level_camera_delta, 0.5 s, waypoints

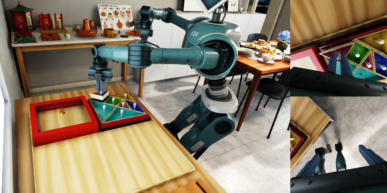R 24 382 1280, 0 100 0, 11 0 99, 110. L -182 526 970, 0 100 0, 100 0 -8, 12. Base. Camera 617, 4 49 87, 100 -8 0

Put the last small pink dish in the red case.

L499532499500501501489 B500500500
